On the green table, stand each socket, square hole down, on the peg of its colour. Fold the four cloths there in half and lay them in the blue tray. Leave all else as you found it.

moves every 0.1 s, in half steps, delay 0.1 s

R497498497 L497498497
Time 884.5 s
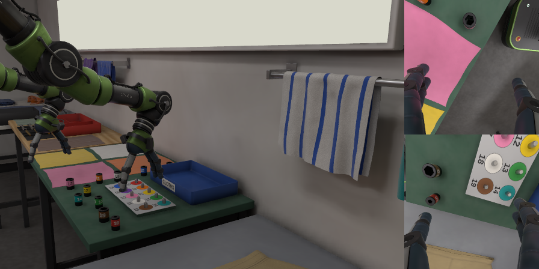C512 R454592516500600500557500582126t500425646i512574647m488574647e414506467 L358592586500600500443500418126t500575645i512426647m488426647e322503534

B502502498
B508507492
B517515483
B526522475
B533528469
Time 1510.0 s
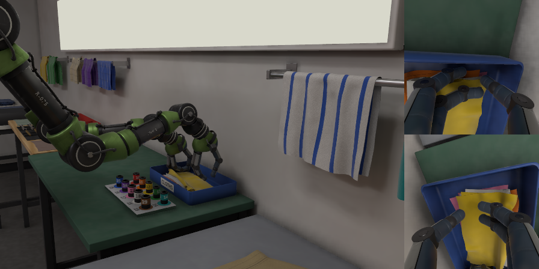C512 R504602562509599505411511456020t500481646i512518647m488518647e417564497 L479615612520596521581472552008t500522646i512483646m488511630e369563571

L505500503
L507500504
L507500504
L507500504
L507498504
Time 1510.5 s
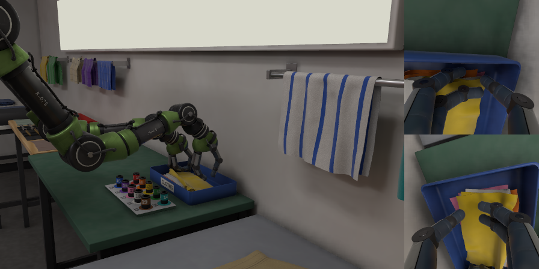C512 R504602562509599505411511456020t500481646i512518647m488518647e417564497 L480615613520596521581472552008t500522646i512482646m488511630e371562571

L507498504
L505498505
L505500505
L508498506
L507498504
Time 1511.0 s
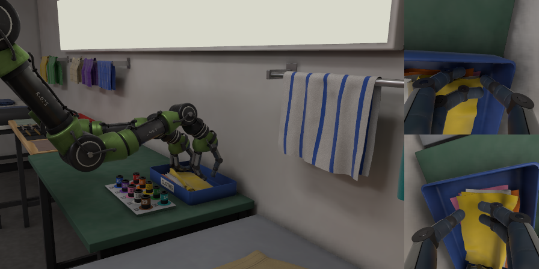C512 R504602562509599505411511456020t500481646i512518647m488518647e417564497 L482615614520596521581472552009t500522646i512482647m488511630e373560572

L505498505
hold
hold
hold
L498496499t500497500m500474514
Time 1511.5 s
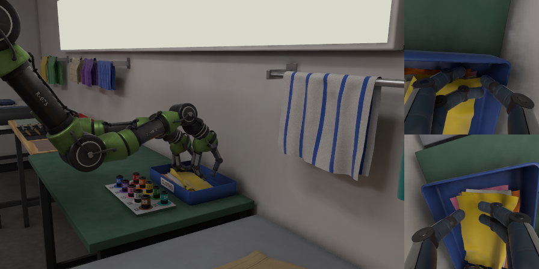C512 R504602562509599505411511456020t500481646i512518647m488518647e417564497 L483614615520596521581472552009t500522646i512482647m488511630e374559572

L498492499
L498484499m500478512
L498478499499498502500m500488506
L495476497495498505500
L494476493492500510500
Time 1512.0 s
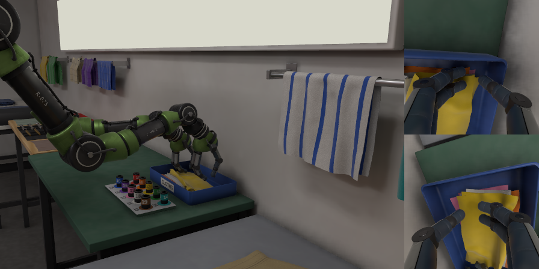C512 R504602562509599505411511456020t500481646i512518647m488518647e417564497 L483612615519596520581473553019t500519646i512482647m488484646e374559572

L494478491490500511500
L496482491489500513500
L496488491487500513500
L496492491487500515500
L496494491487502513500
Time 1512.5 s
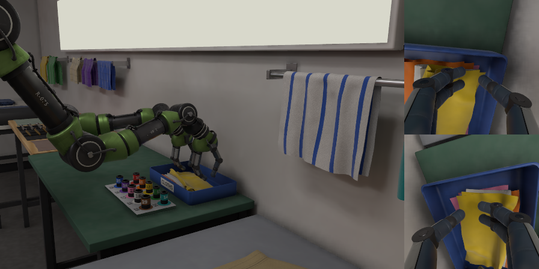C512 R504602562509599505411511456020t500481646i512518647m488518647e417564497 L482608613510599512583485554020t500519646i512482647m488482647e377556574

L495496489487502513500
L495496489487500513500
L495498489487500513500
L497500488487500513500
L495502489487500513500
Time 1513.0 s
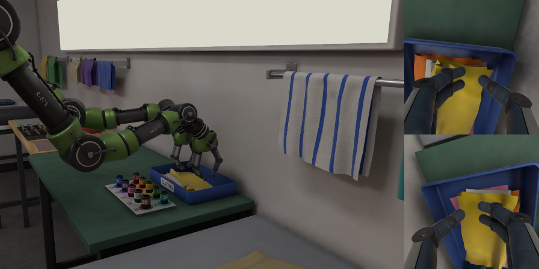C512 R504602562509599505411511456020t500481646i512518647m488518647e417564497 L481608610499600502584500555020t500519646i512482647m488482647e383551576

L498502490489500513500
L496502493490500511500
L497502495494500508500
L497500497495500505500
hold
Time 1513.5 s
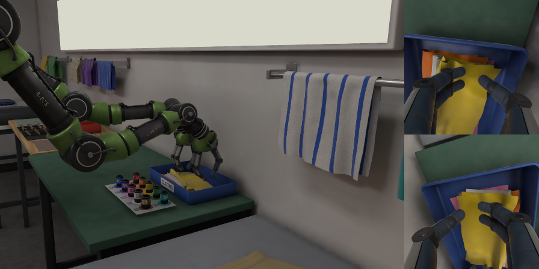C512 R504602562509599505411511456020t500481646i512518647m488518647e417564497 L481609608490599494583511554020t500519646i512482647m488482647e388545578

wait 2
L498498499
L498502499
L498508499
L498510499
L496512499
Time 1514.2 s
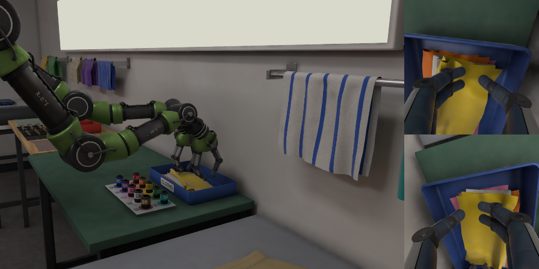C512 R504602562509599505411511456020t500481646i512518647m488518647e417564497 L481610608489599493583512554020t500519646i512482647m488482647e389544578

L496510499
L496510499
L498506500
L498504500
L498502499
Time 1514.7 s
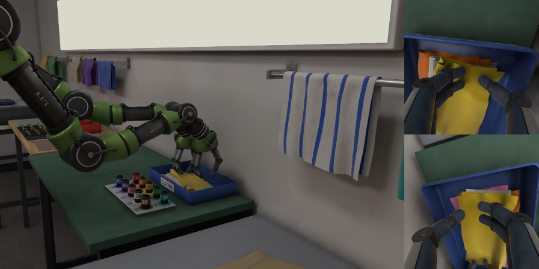C512 R504602562509599505411511456020t500481646i512518647m488518647e417564497 L481613608489599493583512554020t500519646i512482647m488482647e389544578

L498502499
L498502499
L496502499
L496502499
Lt500501500
L498498499
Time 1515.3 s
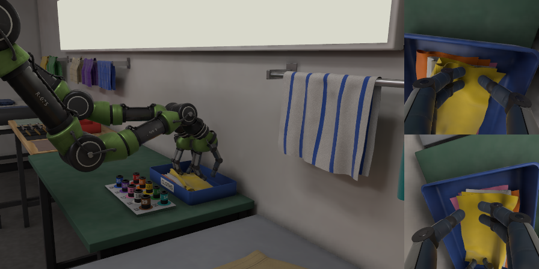C512 R504602562509599505411511456020t500481646i512518647m488518647e417564497 L481613608490599494583512554020t500519645i512482647m488482647e389544578

hold
Lt500501500
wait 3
L494500499t500506500i500495500m500495500
L493500498t500517500i500487500m500486500
L491500496t500528499i500479500m500479500
L493498496t500527499
L491498496t500520498
L493498496t500512499i500495500
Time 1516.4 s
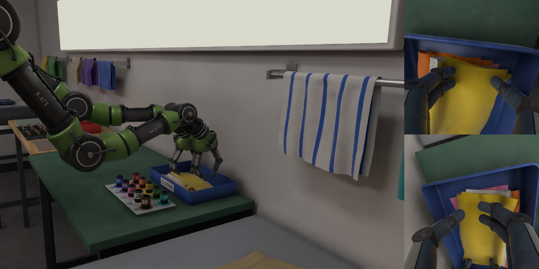C512 R504602562509599505411511456020t500481646i512518647m488518647e417564497 L480614607490599493583512554061t500543645i512465647m488464647e388545578

L493498496t500507499i500496500
L493498496t500503500i500501500m500501500
L493498496t500491501i500505499m500505499
L491498496t500484501i500509499m500509499
L491496496t500481500i500510499m500510499
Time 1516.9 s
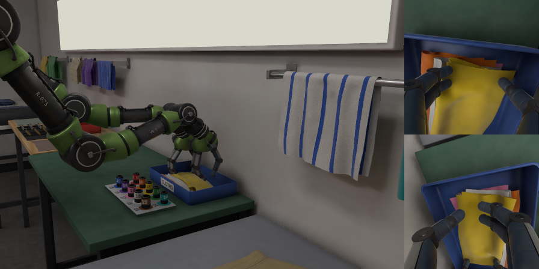C512 R504602562509599505411511456020t500481646i512518647m488518647e417564497 L479614607490599493583512554070t500550644i512464646m488462647e387547577

L491496496i500508499m500508499
L493498496i500506500m500506500
L491498496i500505500m500505500
L493498496
L493498496t500499501
